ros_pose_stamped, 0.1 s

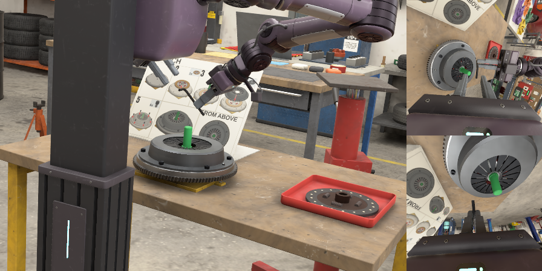R 366 -30 989, -1 70 -72, -100 -1 0, 6. L 353 62 1053, 0 -71 -71, 0 -71 71, 30. Base. Camera -1079 -657 1296, 89 38 -24, 41 -91 9
right_pose: {position: {x: 0.3658, y: -0.0300, z: 0.9892}, orientation: {x: -0.657, y: 0.654, z: 0.268, w: 0.264}}
right_gripper: {position: 0.0056}
left_pose: {position: {x: 0.3535, y: 0.0622, z: 1.0530}, orientation: {x: 0.924, y: 0.002, z: -0.001, w: 0.382}}
left_gripper: {position: 0.0300}
base: {forward: 0.0000, left: 0.0000, turn_left: 0.000}

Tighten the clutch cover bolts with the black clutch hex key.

right_pose: {position: {x: 0.3605, y: -0.0173, z: 0.9892}, orientation: {x: -0.653, y: 0.655, z: 0.269, w: 0.268}}
right_gripper: {position: 0.0000}
left_pose: {position: {x: 0.3536, y: 0.0624, z: 1.0529}, orientation: {x: 0.924, y: 0.002, z: -0.001, w: 0.382}}
base: {forward: 0.0000, left: 0.0001, turn_left: 0.000}
